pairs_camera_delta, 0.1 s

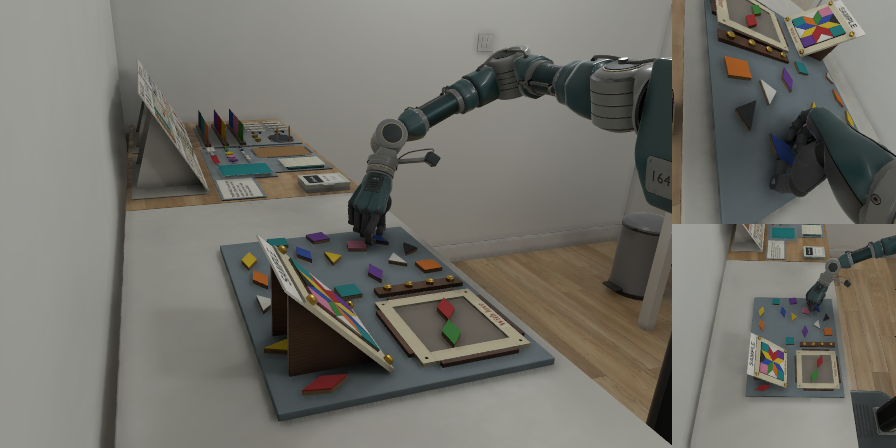R 81 37 1158, -3 93 37, -37 34 -86, 19, tips 17 23 106, 17 71 107, 6 44 74, -10 40 66, -22 39 60. Base. Camera 1287, 2 -93 -37

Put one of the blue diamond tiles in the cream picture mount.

position x=+0 y=+0 z=+0 rotation rx=+0.0 ry=+0.0 rz=+0.1 grip=-1 thumb thumb_x=+0 thumb_y=+2 thumb_z=+0 index index_x=+0 index_y=-1 index_z=+0 middle middle_x=+0 middle_y=+0 middle_z=+0 ring ring_x=+0 ring_y=+0 ring_z=+0 little little_x=+0 little_y=+0 little_z=+0 | base forward=+0 left=+0 turn_left=+0.0
